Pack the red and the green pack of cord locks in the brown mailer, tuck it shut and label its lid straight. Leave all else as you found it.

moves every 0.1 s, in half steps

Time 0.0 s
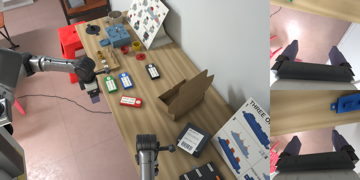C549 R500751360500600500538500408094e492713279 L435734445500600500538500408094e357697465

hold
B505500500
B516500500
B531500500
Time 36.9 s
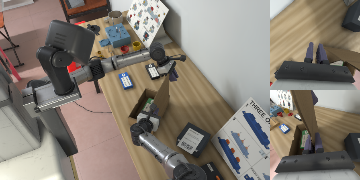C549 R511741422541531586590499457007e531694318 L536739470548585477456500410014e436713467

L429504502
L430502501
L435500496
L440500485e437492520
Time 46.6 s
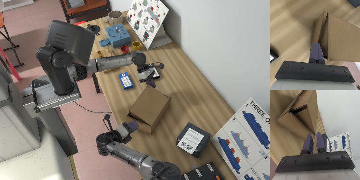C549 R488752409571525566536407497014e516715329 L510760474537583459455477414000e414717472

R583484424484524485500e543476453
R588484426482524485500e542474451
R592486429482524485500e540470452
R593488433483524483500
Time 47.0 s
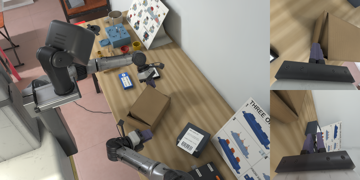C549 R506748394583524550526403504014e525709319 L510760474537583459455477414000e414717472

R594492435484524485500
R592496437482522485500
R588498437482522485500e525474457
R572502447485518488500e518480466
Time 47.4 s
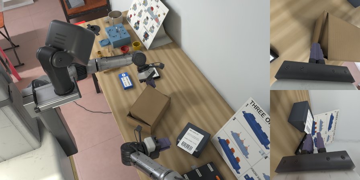C549 R526747381592519533516402513014e531704309 L510760474537583459455477414000e414717472

R549504459491514493500e512486474
R527504475494508496500
R511502490
hold
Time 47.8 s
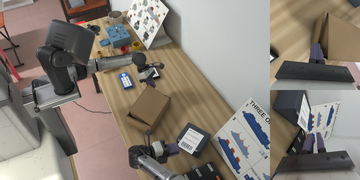C549 R533748376595517527513402517014e533702305 L510760474537583459455477414000e414717472

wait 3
R497500497
R496500495
hold
hold
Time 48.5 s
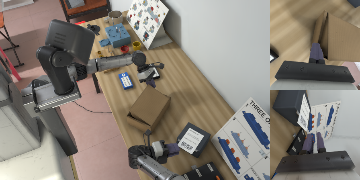C549 R533748376595517526513402516014e533702305 L510760474537583459455477414000e414717471

R499502498
hold
R502504499500498500520 L500506494
R506510498500494500500 L502498495500502500500
R514520497503486501500 L508476493500506500500
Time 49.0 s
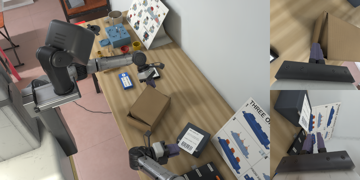C549 R533749376594517528513402517015e533702305 L510759474536583458454477414000e414717472

R523532498504474505500e507510453 L512448492500508500500
R530540500504470505500e507512442 L512428487503508497500
R530542502504470505500 L505428483508504493500
R528534507504476505500 L494444477516502490500
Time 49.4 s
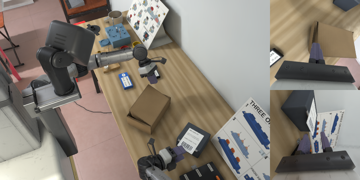C549 R540757376586519548512402516034e534704296 L512745470537584460450482415000e415713474

R530522513501486504500 L487464469522500486500
R531512515 L478482457522500484500
R527504516500498500500 L469494448517500488500
R520502514 L466506440510500492500
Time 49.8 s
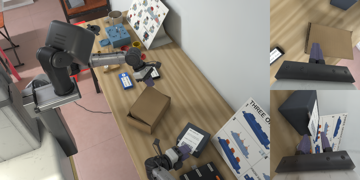C549 R545759379583519552513402516034e535703295 L507742461545585473449499414000e406710476

R516500509 L469520437
R510500505 L476532445
L485538459
L489540476
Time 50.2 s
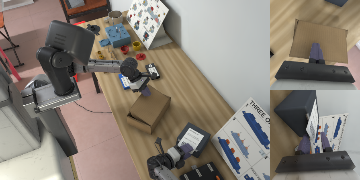C549 R547759380583520552513402516034e535703295 L503748451546585473449500414000e401712475

L491540493
L491540503
L491538505
L494534502
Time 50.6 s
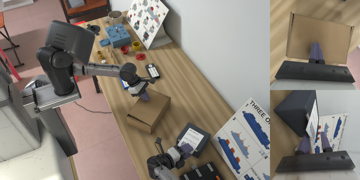C549 R547759380583520552513402516034e535703295 L501756451546585473449500414000e399715473

L496530501
L503518501
R500500500 L508504499
Re500494506 L519482500
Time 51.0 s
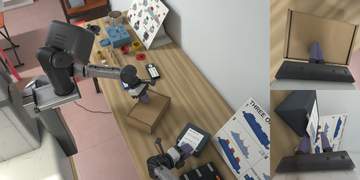C549 R547759380583520552513402516034e535703295 L501759451546585473449500414000e399716473

L533458497
L542442498
L544440497
L537448495
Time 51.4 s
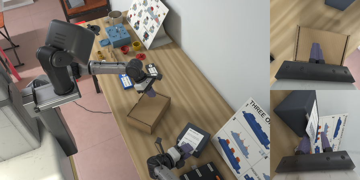C549 R547759380583519552513402516034e535702296 L510747450546585473449500414000e407715473

L528462496
L516478498
hold
hold
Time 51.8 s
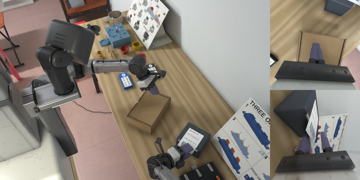C549 R547759380583520552513402516034e535702296 L513743450545585473449500414000e411715473

hold
hold
hold
R501500502
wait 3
R500500500500500500466
hold
hold
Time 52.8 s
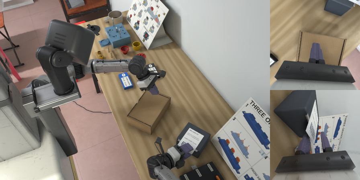C549 R547759381583520552513402516034e535702296 L513743450546585473449500414000e411715473

hold
hold
hold
hold
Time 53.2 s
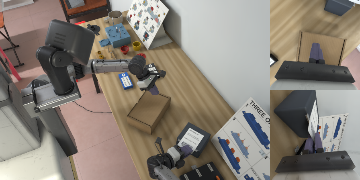C549 R547759381583520552513402516002e535702296 L513743450546585473449500414000e411715473

hold
hold
hold
R499500498
R494496496
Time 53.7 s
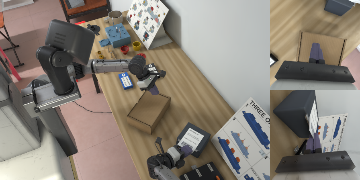C549 R547759381584519552512402516000e535702296 L513743450546585473449500414000e411715473

R486488490
R475478483
R468466482
R464454483
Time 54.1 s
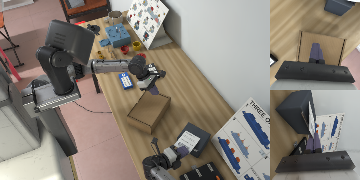C549 R542753377583520552513402517000e536700293 L513743450546585473449500414000e411715473

R457450498498500501500e508478504
R449452518495498504500e505478526
R440460545493496505500e497486552
R437466567491496505500e489496570
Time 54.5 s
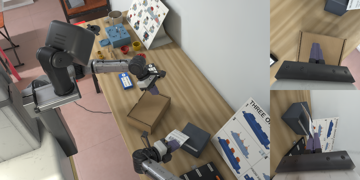C549 R531744382582524552515403521000e536696298 L513743450546585473449500414000e411715473

R436476582490496508500e483500583
R440482587490496508500e477500589
R443486590490496508500e472500589
R444490592488496508500e465504587
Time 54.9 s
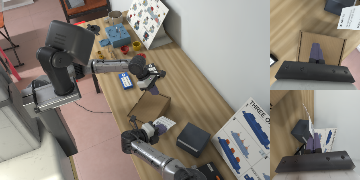C549 R518740400579532552520406528000e532696316 L513743450546585473449500414000e411715473

R444496594488496508500e460506584
R446500593488494508500e457504581
R447504591490494508500e452506579
R448508586490494508500e450506573
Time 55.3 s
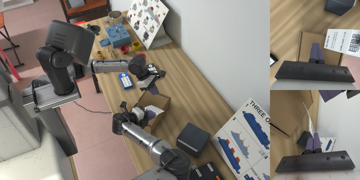C549 R506741420575541552524410537000e522698333 L513743450546585473449500414000e411715473

R454508574492496507500
R466508553494498506500
R482504528497498503500
R493502511498498501500
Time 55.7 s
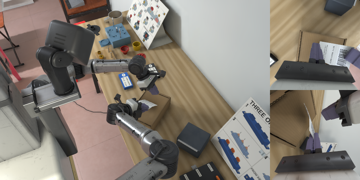C549 R500742429573545551526412541000e514699342 L513743450546585473449500414000e411715473

hold
R500500500
hold
R500502500
R502508499
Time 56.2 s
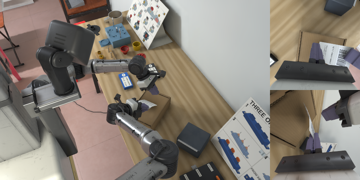C549 R500742429573546551526413541000e514699343 L513743450546585473449500414000e411715473

R500520500
R503532501
R501538502 L500502500
R503542501 L500504500
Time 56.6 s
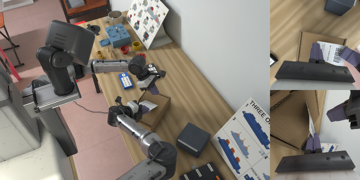C549 R501748430573545551526413541000e512702342 L513743450546585473449500414000e411715473

R500538500 L499512496500502500500
R499534498e492512501 L496524495
R497526499 L495538493500502500500
R499518498 L495544491500502500500
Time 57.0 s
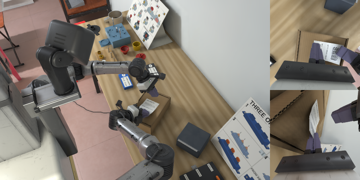C549 R500755430573545551526412541000e510706343 L512748449545585473448500415000e411717472

R499512498 L495544491500502500500
L495540493
L499534496
L499528498
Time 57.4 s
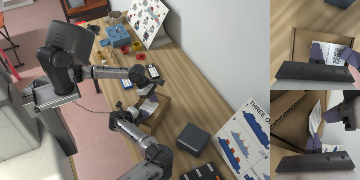C549 R500756429573546551526413541000e510707343 L511757448545585472447500415000e410720470

L500520500
L500512500
L501510502
hold
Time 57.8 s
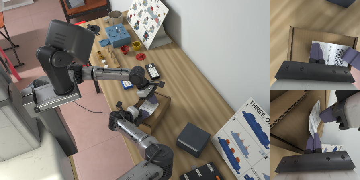C549 R500756429573545551526413541000e510706343 L512759448545585472447500415000e409721470

hold
R502500499500500500512
L498508501
hold
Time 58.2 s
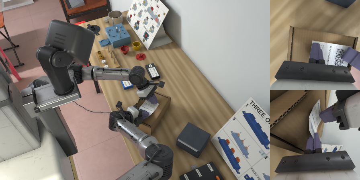C549 R500756429573545551525413541000e510706343 L512759448545585472447500415000e409721470

hold
hold
hold
R499500498
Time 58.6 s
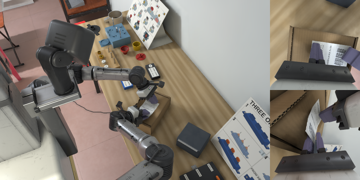C549 R501756429573545551526413541013e510706342 L512759448545585472447500415000e409721470

R496500495
R492498490
R487496481
R482492473
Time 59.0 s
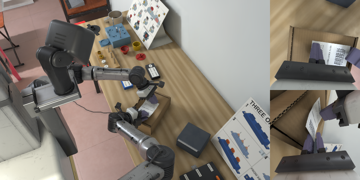C549 R499756426573545551526413541013e511707342 L512759448545585472447500415000e409721470

R475484466 L500506500
R473474461 L497502499
R471460455 L493494492
R470448451e521478488 L490488483
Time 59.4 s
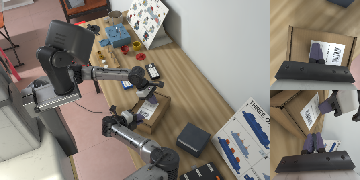C549 R493749418573545551526413541013e514705338 L511758446545585472447500415000e409721470

R468442452e522472490 L484490474
R472440457500500500500 L478498469
R478452468 L482508473
R484468478 L487512481
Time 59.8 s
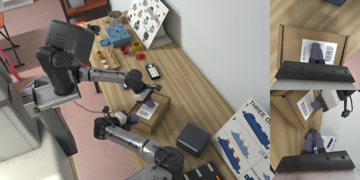C549 R488738409573546552526413541013e518701337 L507758441545585472447500415000e406721470

R492484490 L493506487
R499494496 L494496489
L487490481
L482488473
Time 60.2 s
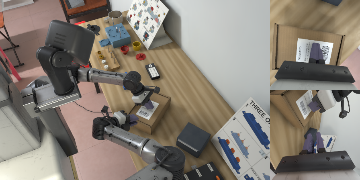C549 R488737408573545551526413541013e518700337 L505757437545585472447500415000e405721470

L478498468
L481508471
L486514479
L494514489
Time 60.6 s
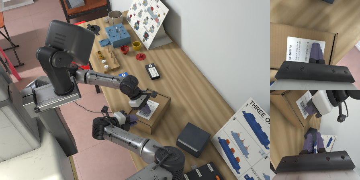C549 R487737408573546551526413541013e518700337 L502759432545585472447500415000e403722469

hold
L499508498
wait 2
R499500498500500500540 L499498498500502500540
R497500499500500500540 L500484500500502500540
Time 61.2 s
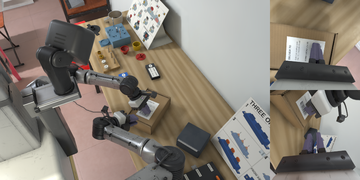C549 R488737409573545551526413541013e518700337 L502759432545585472447501415000e403722469

R498500501500500500540 L500456506500500500540
R501500502500500500540 L501434521500500500540
R501500502500500500540 L501424538500500500540
R500500500500500500540 L499424551500500500540
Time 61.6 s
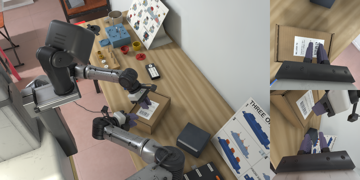C549 R487737409573545551525413541030e518700337 L502747436545585472447501415020e403716473

R500500500500500500540 L499426556498500501540
R500500500500500500540 L499430556500500500540
R502500499500500500540 L500448542500500500540
R500500500500500500540 L500466530500500500540
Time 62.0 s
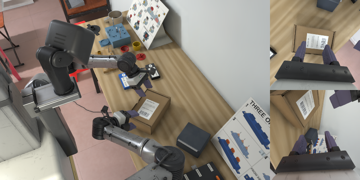C549 R487737409573545551525413541061e518700337 L501733447545585472447500415056e402708477

R499500498500500500533 L500484513500500500538
hold
L500500500
hold
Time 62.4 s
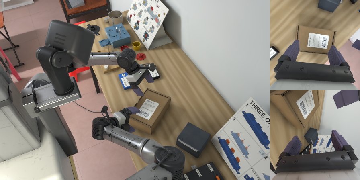C549 R487737408573545551525413541094e518700337 L501731448545585472447500415092e401707477

hold
hold
hold
hold
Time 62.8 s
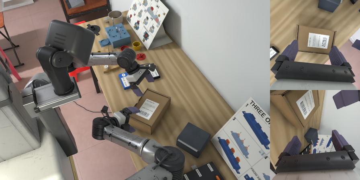C549 R487737408573545551525413541094e518700337 L501731449545585472447500415094e401707477

hold
hold
hold
hold
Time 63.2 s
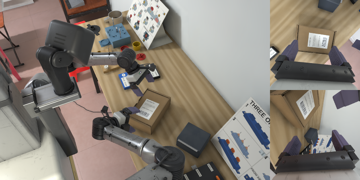C549 R487737408573545551525413541094e518700337 L501731449545585472447500415094e401707477

done
